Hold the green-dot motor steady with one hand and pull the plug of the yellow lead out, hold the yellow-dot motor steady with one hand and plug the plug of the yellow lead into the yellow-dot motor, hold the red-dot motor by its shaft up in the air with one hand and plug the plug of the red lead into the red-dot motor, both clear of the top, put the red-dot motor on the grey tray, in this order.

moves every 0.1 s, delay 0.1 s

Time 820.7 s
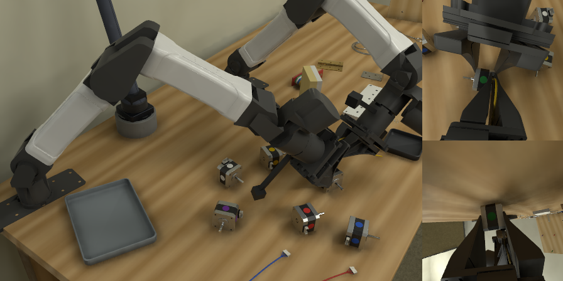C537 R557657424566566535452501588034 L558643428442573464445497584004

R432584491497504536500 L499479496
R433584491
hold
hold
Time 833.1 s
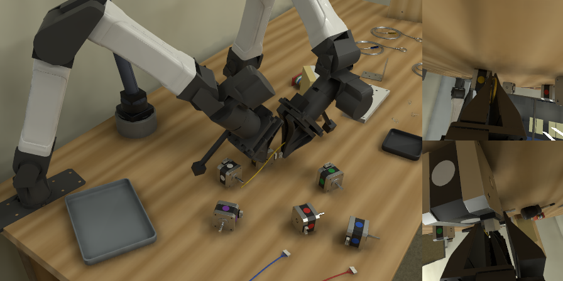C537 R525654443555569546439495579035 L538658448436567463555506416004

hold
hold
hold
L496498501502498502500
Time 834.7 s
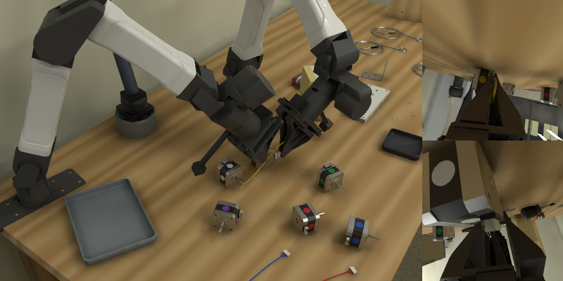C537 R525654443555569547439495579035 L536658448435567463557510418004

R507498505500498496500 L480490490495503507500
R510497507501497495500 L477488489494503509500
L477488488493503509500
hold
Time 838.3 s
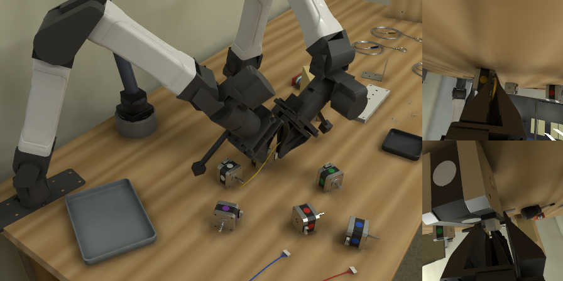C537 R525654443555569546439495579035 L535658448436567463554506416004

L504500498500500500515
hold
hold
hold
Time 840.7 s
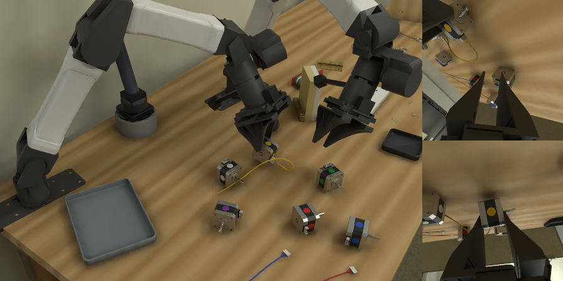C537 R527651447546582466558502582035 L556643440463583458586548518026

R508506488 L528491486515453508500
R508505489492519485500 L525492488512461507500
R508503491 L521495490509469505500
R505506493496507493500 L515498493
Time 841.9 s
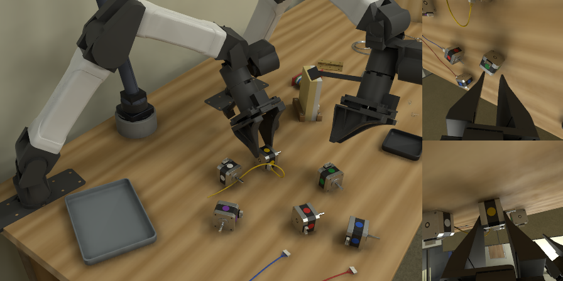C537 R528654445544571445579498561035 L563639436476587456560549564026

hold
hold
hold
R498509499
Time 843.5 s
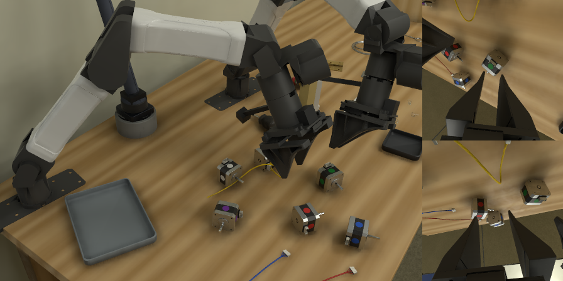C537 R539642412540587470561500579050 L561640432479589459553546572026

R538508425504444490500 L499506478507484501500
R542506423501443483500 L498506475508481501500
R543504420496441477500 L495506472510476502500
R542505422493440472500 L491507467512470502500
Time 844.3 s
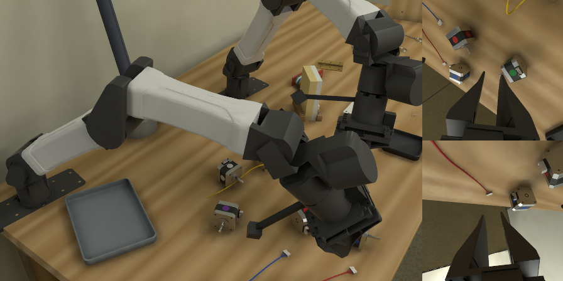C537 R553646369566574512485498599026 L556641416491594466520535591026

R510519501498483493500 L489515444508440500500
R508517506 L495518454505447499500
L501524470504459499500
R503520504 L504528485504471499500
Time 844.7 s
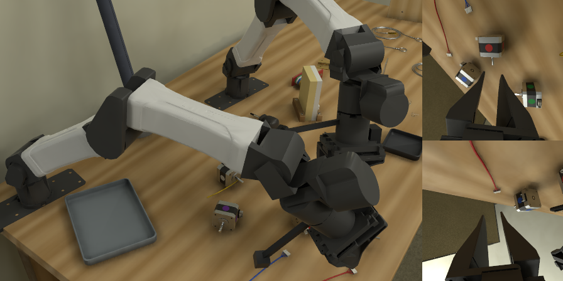C537 R556647367570569519471503596026 L550643402505596471478529593026

L506525493503481499500
hold
hold
L502515500
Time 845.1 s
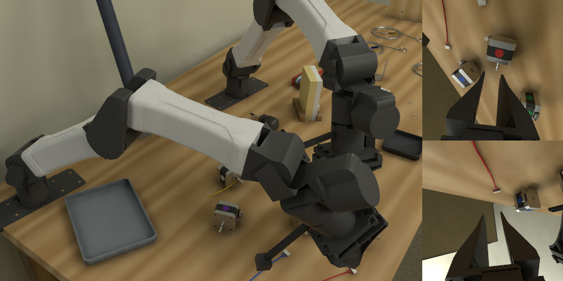C537 R556648367570568520469504595026 L551647399510596474462528588026

hold
hold
hold
hold
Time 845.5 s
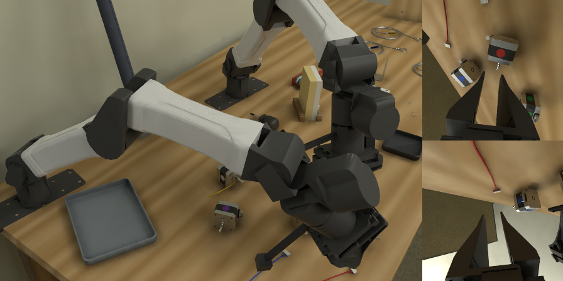C537 R556648367570568520469504595026 L552647399511596474461528587026

R500520505502499503500 L501510500501499500500
R500523506501500503500 L501509499500498501500
R502529508 L496517498500499502500
R505536509 L492526498500499503500
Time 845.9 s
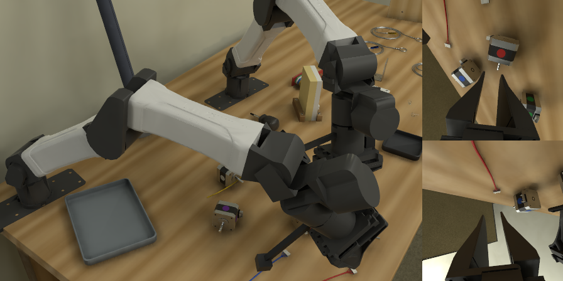C537 R556648368570568520469504595026 L552647399511596474460528587026

R507541512 L489532497
R510542514500500503500 L488534497
R509542512 L488532496500500503500
R507541510 L490530494
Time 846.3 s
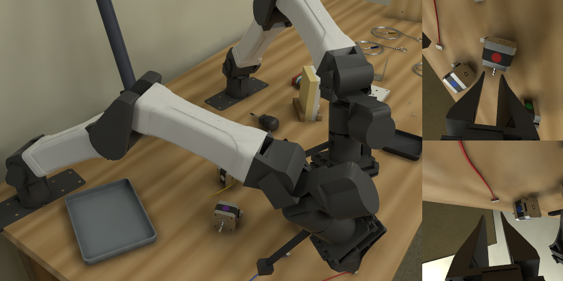C537 R558653370570569521469503595026 L551653399510596474459527587026

R505536507 L492526495
R504531504 L494524496
hold
hold
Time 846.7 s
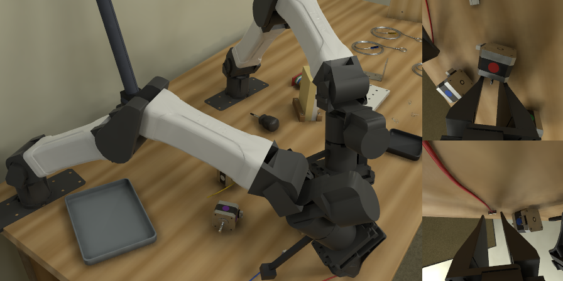C537 R559659371569569521468503595026 L550657398509596473459528587026

hold
R500518503501501502500
hold
hold
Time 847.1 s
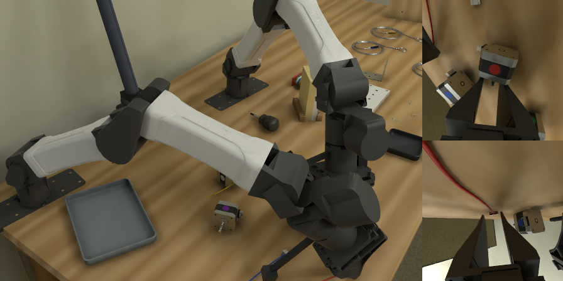C537 R560659371570569520469504595026 L550657398510596473459529587026

hold
hold
R499510503499500502500 L495508502502500500500
R499504502497499502500 L496504503503499499500
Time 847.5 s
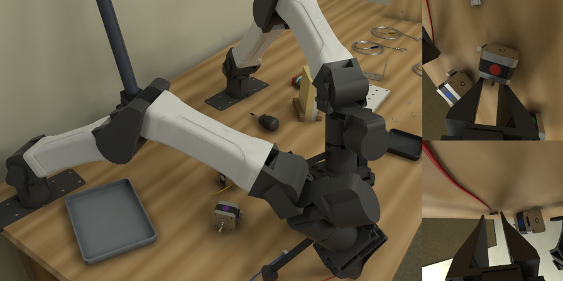C537 R560659371570569520469504595026 L550657398510596473459529587026

R499502502 L496503503503499498500
R499502502
hold
hold
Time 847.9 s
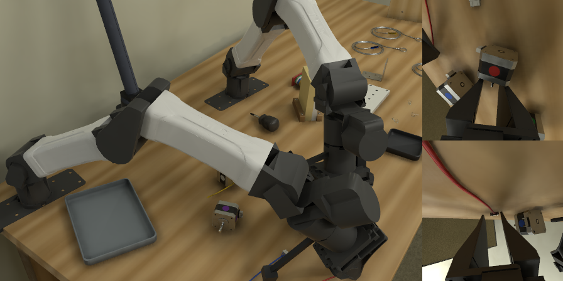C537 R560659371569569519469505595026 L549657398511596473460529587026

hold
R500501506499497500500
R501500508500494499500
hold
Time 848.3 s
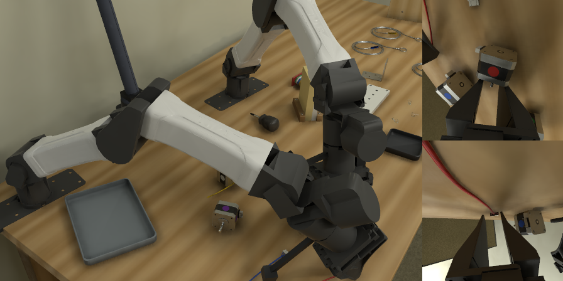C537 R560659371569569519469505595027 L549657398511596474460529587026

hold
R500500508
hold
hold
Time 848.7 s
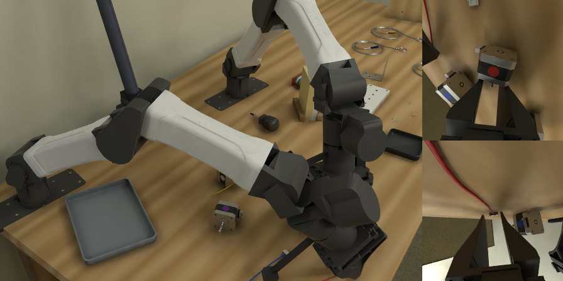C537 R560659371569569521466506594026 L549657398512596474460529587026

R499499505501497500500
R499499503501496499500
R498498502
hold
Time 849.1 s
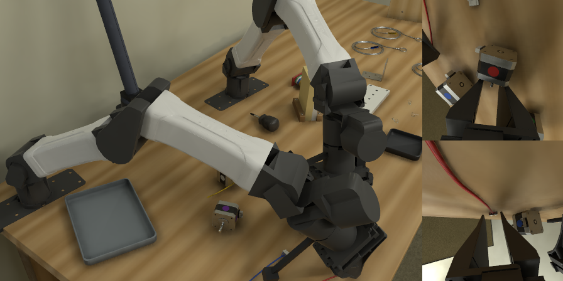C537 R560659371570569521465506594026 L549657398512596474460529587026

R498499502
hold
hold
R500500505 L499502501501499500496
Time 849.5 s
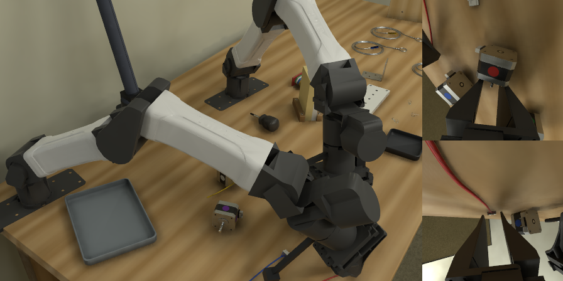C537 R560659371570568523464506593026 L549657398512596474460529587026

R500500508500498501500 L501501501500499500474
R501500508
hold
hold
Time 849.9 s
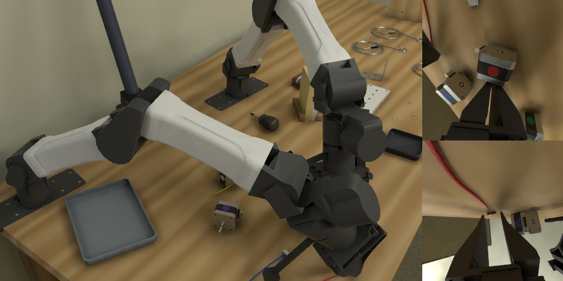C537 R560659372570568523464506593026 L550657398511596474460529587004

L501501500
hold
hold
hold
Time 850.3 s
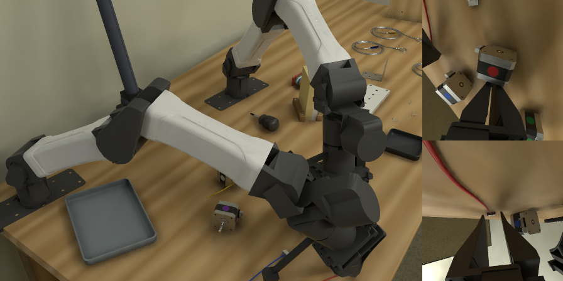C537 R560659372569568523464506593026 L550657398511596474459529587004

R498503502500500501500
R495505499500500502496
R494506498
hold
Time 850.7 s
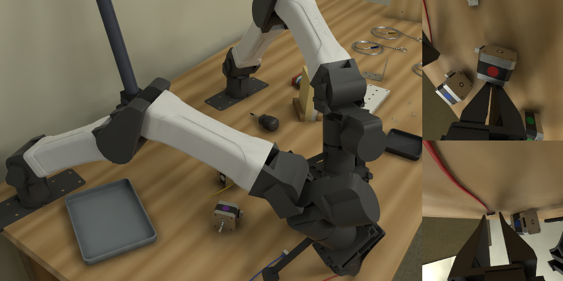C537 R560659372569568523464506593022 L550657398511596474459529587004

hold
R495505500500500502496
hold
R496505500500500502491
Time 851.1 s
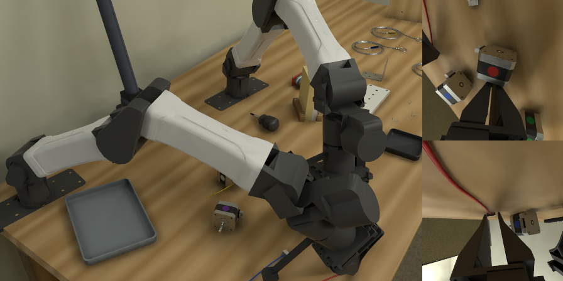C537 R560659372569569523464505593018 L550657398511596474459529587004

hold
hold
hold
R497503500500500502510
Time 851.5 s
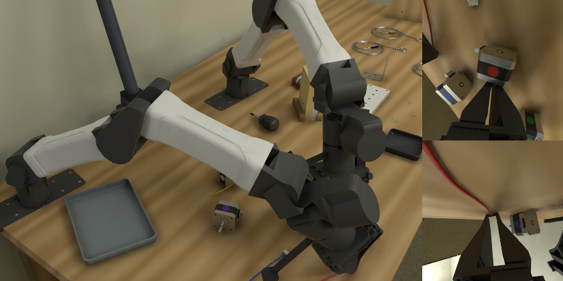C537 R560659372569569523464505593013 L550657398511596474459529587004

R498501499500500501500
hold
hold
hold
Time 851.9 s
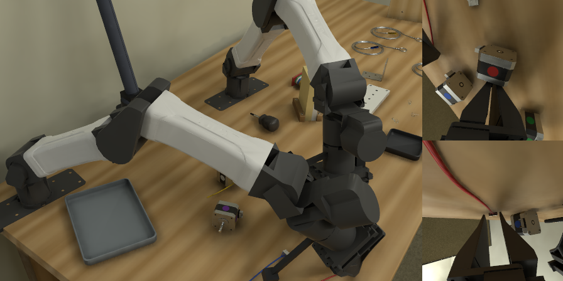C537 R560659371569568523464506593023 L550657398511596474459529587004

hold
R498500503501498501500
R498500505501497500500
R499499505
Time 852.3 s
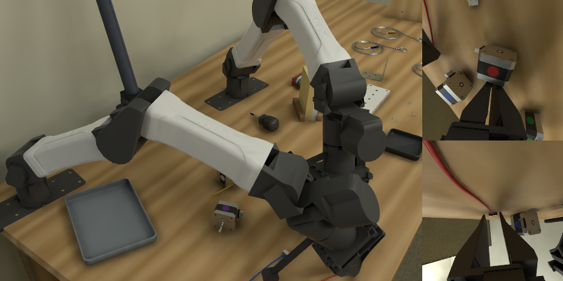C537 R560659371569568523464506593023 L550657398511596474459529587004

hold
hold
hold
hold
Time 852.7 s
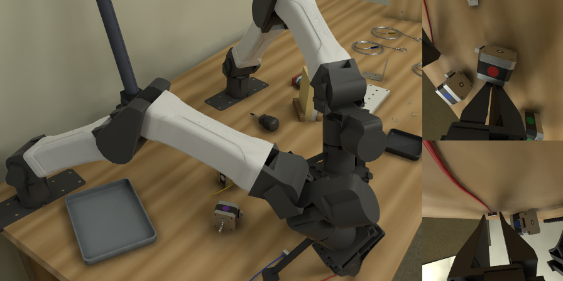C537 R560659372569568523463506593023 L550657398511596474459529587004

R498500501500499501497
R498500500500500501486
hold
R498500500
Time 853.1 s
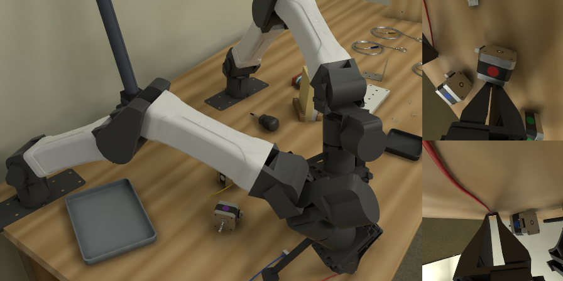C537 R560659372569568524463505593013 L550657398511596474459529587004

hold
hold
hold
R498489500499500499500 L501479494496500499500
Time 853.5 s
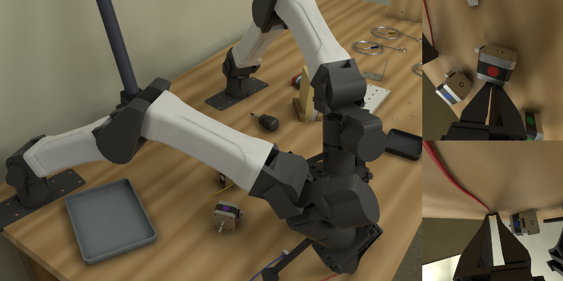C537 R560659372569568524463505593013 L550657398511596474459529587004

R496478500498500498500 L501459489491501499500
R489469499498500497500 L499442485486507497500
R481460499498501497500 L494428482481516495500
R473454504501501499500 L486423483475531490500
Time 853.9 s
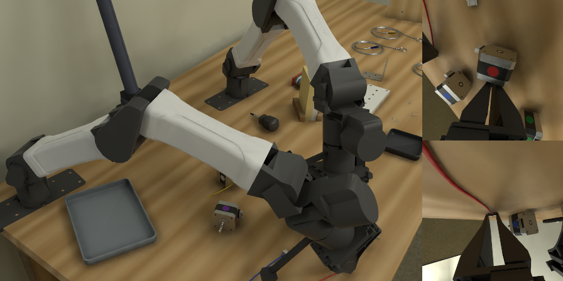C537 R558659372568569524463505593013 L550656398511596474460529587004

R468450510505501501500 L477423486470545484500
R461449517510502504500 L472427487466555478500
R451452525517503508500 L469437492465562471500
R439455535523504514500 L469445491465564465500
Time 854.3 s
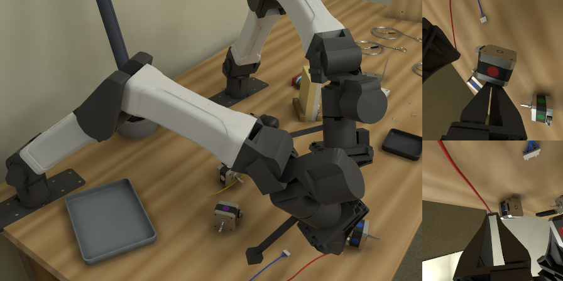C537 R551648375568569525464503593013 L546641397510588454490547588004

R429456544528505518500 L469445488463564460500
R423453550532506520500 L472441486461561457500
R419450554534507522500 L475436485460557456500
R420449555535508522500 L479435485461550458500
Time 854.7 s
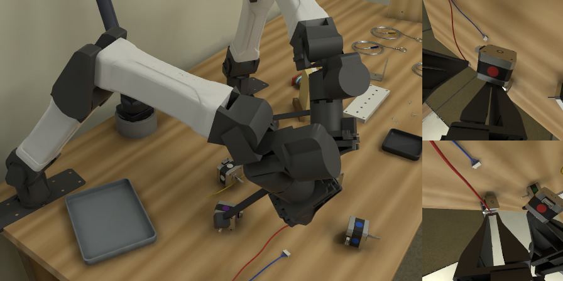C537 R537638383561571536468481593013 L539635399503575434544558568004

R426452553534508522500 L482437486463543461500
R446467549529507520500 L485441488466536464500
R468482543523504517500 L486446490469531468500
R486493534517503513500 L487452492474525473500
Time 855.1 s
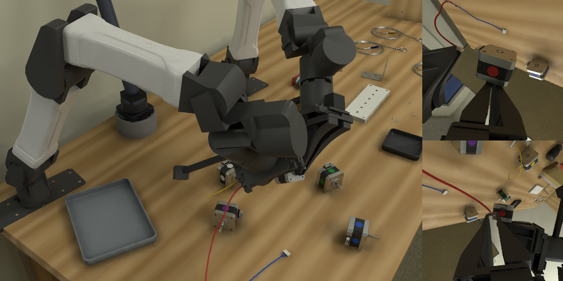C537 R520627395552569550477455586013 L535625398496557418579552533004

R497500526512501510500 L489456492477520478500
L491461493481515484500
hold
hold
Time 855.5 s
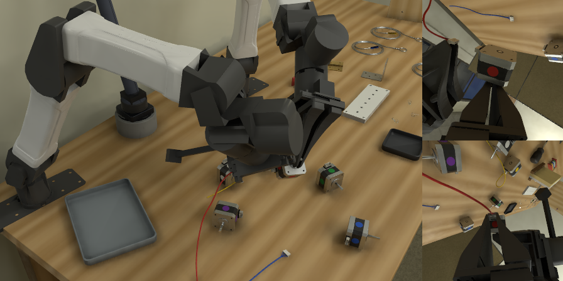C537 R518626401547568555483446582013 L534620397492548413591540513004

hold
hold
hold
R506501502499501500500
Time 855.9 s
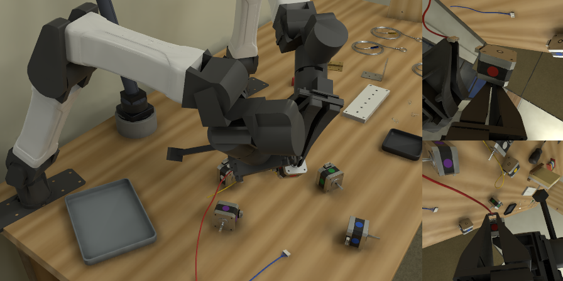C537 R518626401547568556484444582013 L534620397491547412592537510004

R509502500496501499500
R513502499494502498500
R516502499493502497500
R518502499492502497500
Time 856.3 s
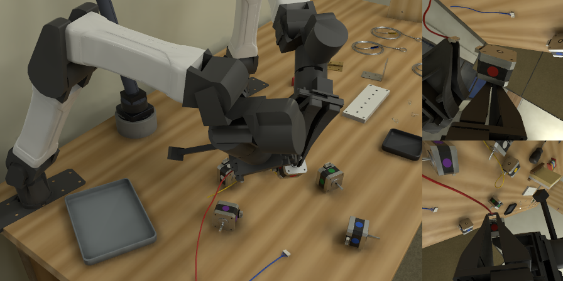C537 R519626402547569555484445582013 L534620397491547412592537510004

R519501499493502496500
hold
hold
hold
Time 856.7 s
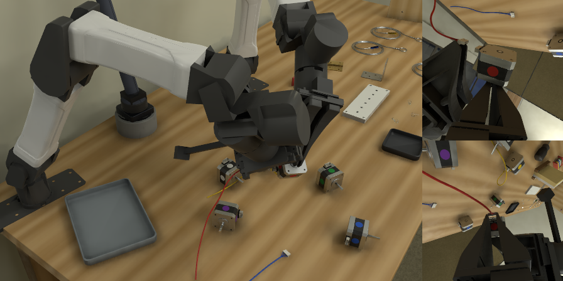C537 R521627402549571551484449585013 L533620397491547412592537510004

hold
R508499499
hold
hold
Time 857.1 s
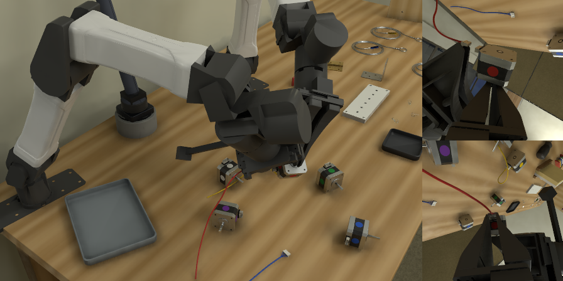C537 R522627402550571551484450585013 L533620397491547412592537510004

R503498501501501500500 L495475495490504499500
R500496503503502502500 L494475494490505499500
R499496504504502502500 L493475494490507499500
R499496504505503503500 L492475494490508499500
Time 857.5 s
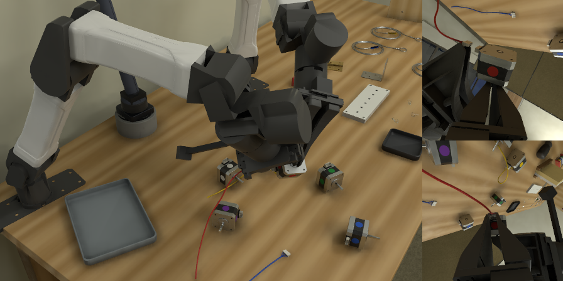C537 R522627402550571550485450585013 L533620397490546412592537509004

L492475494
R500496504 L493475494491506499500
hold
hold
